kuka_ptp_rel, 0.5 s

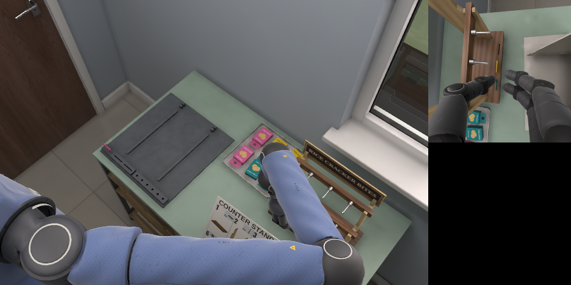R joints 92 66 -120 111 -75 -29 -29, 621 -580 208, 11 -35 -93, -96 20 -19, 17, tips 0 -20 177, 15 19 178, -15 19 178. Torso joints 905. Base. Camera 18 -694 1620, 44 31 -85, 52 -85 -4

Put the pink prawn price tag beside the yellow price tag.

PTP_REL {A1 -1.45, A2 -9.05, A3 1.04, A4 4.17, A5 0.16, A6 2.20, A7 12.08}
GRIP(16.1)
SET_base({forward -0.1, left -0.1, turn_left -0.06})
